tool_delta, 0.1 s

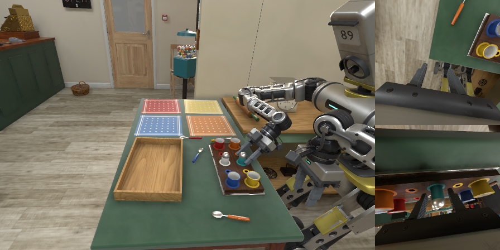R 251 493 676, -66 71 -24, 34 0 -94, 50. L 333 403 402, 0 100 0, -8 0 100, 50. Base. Camera 543, 2 46 89, 100 -4 0

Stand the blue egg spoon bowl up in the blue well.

R494500492 B500500500
